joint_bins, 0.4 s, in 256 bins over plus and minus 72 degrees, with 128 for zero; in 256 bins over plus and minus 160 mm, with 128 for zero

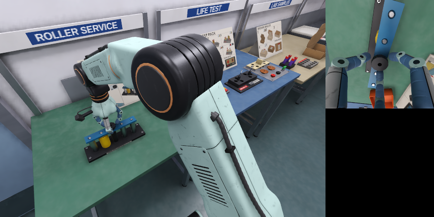R joints -13 23 83 -3 64 31, 514 115 118, 0 0 -100, 95 -30 0, 44, tips 0 -30 146, 26 15 147, -26 15 147. Torso joints 201. Base. Camera 46 164 605, 61 -41 -68, -56 -83 0

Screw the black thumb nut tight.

128 128 127 128 129 48 80 128 128 128 128 128 128 128 128 128 128 128 128 128
